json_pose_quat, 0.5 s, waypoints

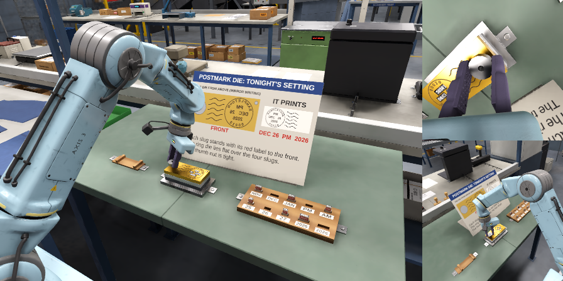R 537 6 68, -33 20 -92, 50 87 1, 25. Base. Camera -10 -473 542, 74 45 -51, 49 -87 -6
{"arm": {"position": [0.537, 0.006, 0.068], "rotation": [0.188, -0.251, -0.948, -0.054], "gripper": 0.025}, "base": [0.000, 0.000, 0.000]}

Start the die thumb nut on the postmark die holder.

{"arm": {"position": [0.544, -0.009, 0.067], "rotation": [0.132, -0.722, -0.665, -0.137], "gripper": 0.016}}
